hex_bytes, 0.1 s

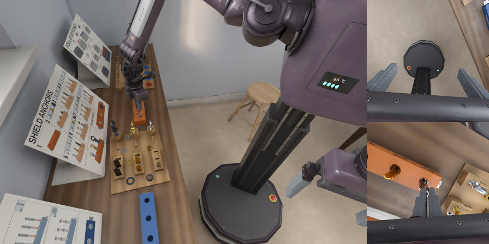R -177 631 647, 0 100 0, 67 0 -74, 3. L 276 345 120, 0 100 0, -92 0 39, 110. Base. Camera 730, 4 75 67, 100 -5 0

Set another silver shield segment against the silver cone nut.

7FE7F280B7FF80280FFFF800800800800800800000800800800
